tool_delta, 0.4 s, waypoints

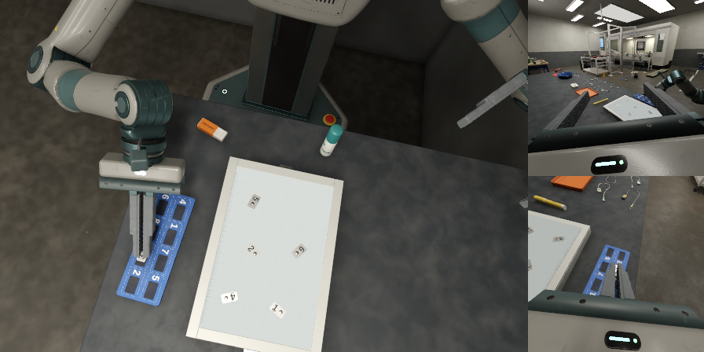R -141 784 174, -4 69 -73, -100 0 6, 5. L 381 533 256, -81 7 -58, -58 -13 80, 128. Camera 826, 9 92 38, 100 -9 0

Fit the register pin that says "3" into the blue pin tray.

R498501504500500500495 L500501501500500500500
